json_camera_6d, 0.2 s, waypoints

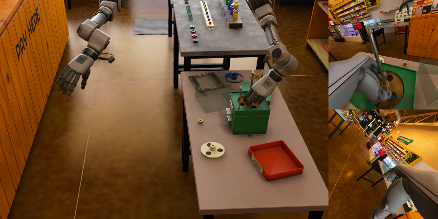R -354 -82 1658, -35 88 33, -35 21 -91, 96, tips 15 -12 123, 26 105 124, 5 106 125, -16 106 122, -40 102 103. L 380 -48 1841, -29 58 76, 68 -43 60, 36, tips 15 -21 124, 23 -72 125, 5 -73 125, -11 -40 67, -27 -38 59. Base. Camera 1179, -1 -81 -58
{"right": {"position": [-0.354, -0.082, 1.658], "rotation": [0.870, 0.434, -0.233, -0.348, 0.207, -0.914], "gripper": 0.096, "thumb": [0.015, -0.012, 0.123], "index": [0.026, 0.105, 0.124], "middle": [0.005, 0.106, 0.125], "ring": [-0.016, 0.106, 0.122], "little": [-0.040, 0.102, 0.103]}, "left": {"position": [0.380, -0.048, 1.841], "rotation": [-0.676, -0.687, 0.265, 0.675, -0.434, 0.596], "gripper": 0.036, "thumb": [0.015, -0.021, 0.124], "index": [0.023, -0.072, 0.125], "middle": [0.005, -0.073, 0.125], "ring": [-0.011, -0.040, 0.067], "little": [-0.027, -0.038, 0.059]}, "base": [0.000, 0.000, 0.000]}

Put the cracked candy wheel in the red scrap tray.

{"right": {"position": [-0.354, -0.082, 1.658], "rotation": [0.871, 0.433, -0.233, -0.348, 0.207, -0.914], "gripper": 0.096, "thumb": [0.015, -0.012, 0.123], "index": [0.026, 0.105, 0.124], "middle": [0.005, 0.106, 0.125], "ring": [-0.016, 0.106, 0.122], "little": [-0.040, 0.102, 0.103]}, "left": {"position": [0.380, -0.042, 1.845], "rotation": [-0.677, -0.685, 0.269, 0.676, -0.435, 0.595], "gripper": 0.028, "thumb": [0.015, -0.024, 0.124], "index": [0.022, -0.067, 0.125], "middle": [0.005, -0.067, 0.125], "ring": [-0.011, -0.040, 0.067], "little": [-0.027, -0.038, 0.059]}, "base": [0.000, 0.000, 0.000]}
